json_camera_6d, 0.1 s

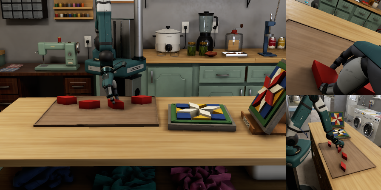R -136 24 1592, 33 93 15, -27 25 -93, 22, tips 15 21 124, 15 72 125, 7 43 69. Base. Camera 506, -1 -96 -27
{"arm": {"position": [-0.136, 0.024, 1.592], "rotation": [0.903, -0.269, -0.336, -0.271, 0.250, -0.929], "gripper": 0.022, "thumb": [0.015, 0.021, 0.124], "index": [0.015, 0.072, 0.125], "middle": [0.007, 0.043, 0.069]}, "base": [0.000, 0.000, 0.000]}

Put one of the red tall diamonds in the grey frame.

{"arm": {"position": [-0.137, 0.025, 1.593], "rotation": [0.712, -0.452, -0.537, -0.492, 0.224, -0.841], "gripper": 0.007, "thumb": [0.015, 0.024, 0.124], "index": [0.016, 0.069, 0.125], "middle": [0.007, 0.043, 0.069]}, "base": [0.000, 0.000, 0.000]}
